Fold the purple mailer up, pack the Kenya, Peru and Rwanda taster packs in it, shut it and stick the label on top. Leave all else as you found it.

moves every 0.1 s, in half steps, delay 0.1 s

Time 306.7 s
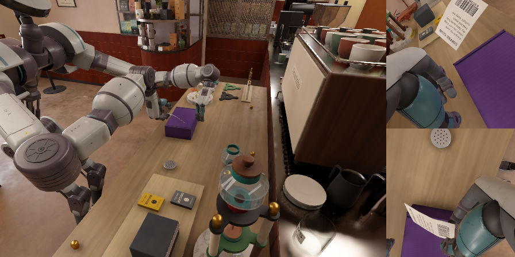C535 R468629463545553572468585457007t521539653i523577655m509554592e408595336 L511651491499600500524500597026t521465653i530417655m506420654e425623564

L473464587500452500500i500502499
L471482603500442500500
L468492609498438500500
L468490609498438500500
Ri500499500 L467488607498438500500
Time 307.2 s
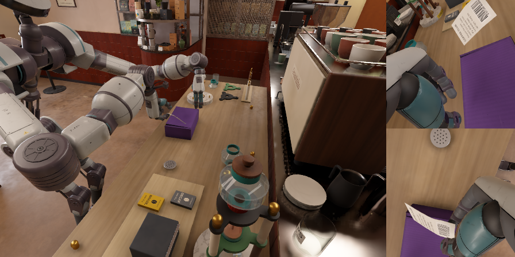C535 R467629463545553572468585457007t521539653i523578655m509554592e408595336 L504643515500600500479500598025t521465653i530419654m506420654e405625589

L470488599500442500500
L474492581500452500500
L483496558500466500500
L492500531500482500500
hold
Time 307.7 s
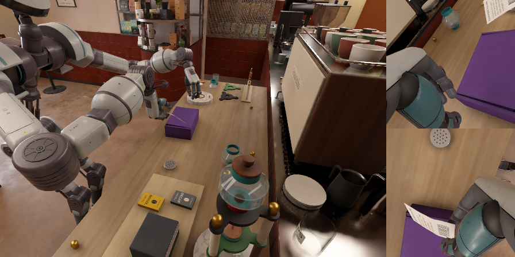C535 R467629463545553572468585457007t521539653i523577655m509554592e408595336 L497641535500600500441500581025t521465653i530419654m506420654e388622604

hold
hold
hold
hold
hold
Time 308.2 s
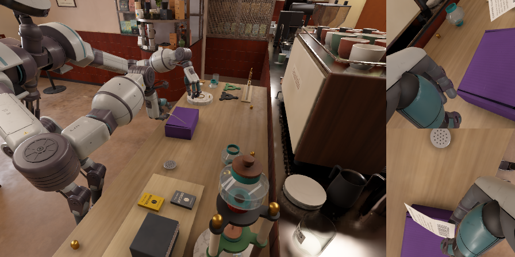C535 R467629463545553572468585457007t521539653i523577655m509554592e408595336 L497641536500600500440500580025t521465653i530419654m506420654e388622604

L498500500
hold
hold
R505502521500502498500
R511502544498504498500
R515502560498504498500
